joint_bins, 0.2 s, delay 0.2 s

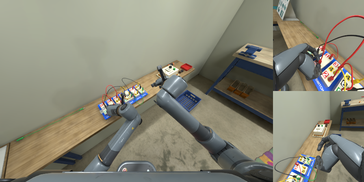R joints 17 33 -32 134 3 -92 116, 546 -116 233, 46 54 -70, 64 -75 -16, 7, tips 17 30 107, 25 63 109, 6 44 75, -13 40 67. L joints -2 2 -39 104 -50 -100 151, 490 160 65, 71 6 -70, 25 -96 16, 0, tips 17 -35 108, 25 -56 110, 6 -45 63, -14 -43 56. Torso joints 720. Base. Head 0 48. Camera 129 0 624, 67 0 -74, 0 -100 0

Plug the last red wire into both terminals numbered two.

128 128 128 128 128 128 128 18 128 128 128 128 128 128 128 128 128 128 128 128 128 128 128 127 128 129 129 0 128 128 128 128 128 128 128 128 128 128 128 128 128 128 128 128 128 128
